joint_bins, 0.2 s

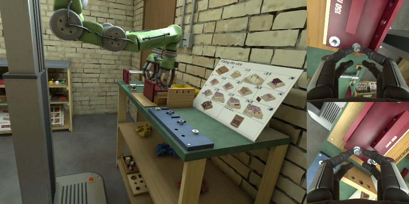R joints -9 -11 79 37 138 133 103, 514 -96 959, -2 12 -99, 77 63 6, 22, tips 19 -20 147, 18 19 146, -18 19 146, -18 -19 147. L joints -11 -1 83 16 58 -139 83, 498 96 961, -21 -4 -98, -93 -30 21, 23, tips 18 20 146, 18 -19 147, -18 -19 146, -18 19 147. Torso joints 775. Base. Camera 92 -975 1153, 37 88 -29, 93 -36 8

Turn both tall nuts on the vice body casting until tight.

128 129 122 130 131 123 131 46 128 128 128 128 128 128 128 128 128 128 128 128 127 125 125 132 123 134 129 46 128 128 128 128 128 128 128 128 128 128 128 128 128 128 128 128
